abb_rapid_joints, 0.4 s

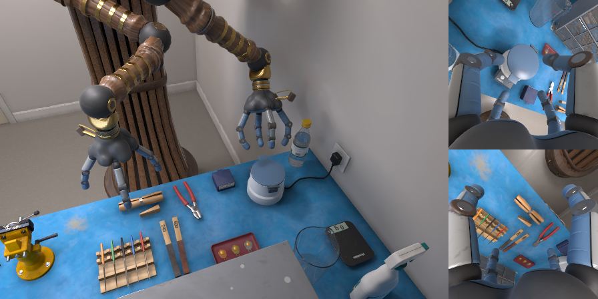R joints -62 66 86 100 -67 -97 -125, 672 -101 178, 0 0 -100, 0 100 0, 195, tips 0 -110 179, 109 0 179, 0 109 179, -109 0 179. L joints -22 102 130 121 -36 -72 50, 686 381 182, 66 -12 -74, 73 -13 67, 112, tips 0 66 179, 65 0 179, 0 -65 179, -65 0 179. Torso joints 505. Camera 1342 -27 920, -65 25 -72, 34 94 2
T_ROB_R: MoveAbsJ [-62.2,66.3,86.1,99.7,-67.0,-97.3,-125.1], vmax, fine, tool0;
T_ROB_R: g_MoveTo 195.4;
T_ROB_R: Set_thumb [0.0,-109.6,178.9];
T_ROB_R: Set_index [109.4,0.0,179.0];
T_ROB_R: Set_middle [0.0,109.4,179.0];
T_ROB_R: Set_ring [-109.4,0.0,179.0];
T_ROB_L: MoveAbsJ [-22.4,101.6,130.1,121.1,-36.5,-72.1,49.6], vmax, fine, tool0;
T_ROB_L: g_MoveTo 111.9;
T_ROB_L: Set_thumb [0.0,66.2,178.5];
T_ROB_L: Set_index [65.0,0.0,179.1];
T_ROB_L: Set_middle [0.0,-65.3,179.0];
T_ROB_L: Set_ring [-65.3,0.0,179.0];
Set_torso [505.2];

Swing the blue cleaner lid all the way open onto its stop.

T_ROB_R: MoveAbsJ [-62.3,66.4,86.0,99.8,-67.1,-97.4,-125.1], vmax, fine, tool0;
T_ROB_L: MoveAbsJ [-24.1,95.8,130.4,116.8,-31.9,-71.4,52.7], vmax, fine, tool0;
T_ROB_L: Set_index [65.4,0.0,179.2];
T_ROB_L: Set_middle [0.0,-65.3,179.1];
T_ROB_L: Set_ring [-65.3,0.0,179.1];
Set_torso [503.5];
